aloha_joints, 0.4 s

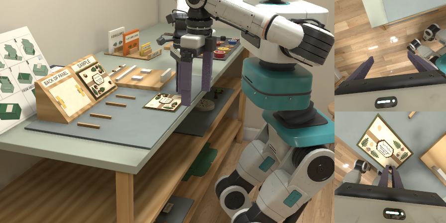R joints 112 44 -115 127 -83 73 71, 349 -165 47, 0 0 -100, 13 -99 0, 12. L joints 120 67 -97 107 -73 106 6, 400 345 206, 0 0 -100, -57 -82 0, 126. Torso joints 285. Base. Camera 671 1548 626, -15 -92 -36, -99 15 2
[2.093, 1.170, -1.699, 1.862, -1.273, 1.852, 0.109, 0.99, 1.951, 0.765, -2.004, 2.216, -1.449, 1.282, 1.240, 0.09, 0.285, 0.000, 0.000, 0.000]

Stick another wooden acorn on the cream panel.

[2.093, 1.171, -1.699, 1.862, -1.273, 1.852, 0.109, 0.99, 1.941, 0.764, -2.009, 2.216, -1.462, 1.274, 1.245, 0.06, 0.285, 0.000, 0.000, 0.000]
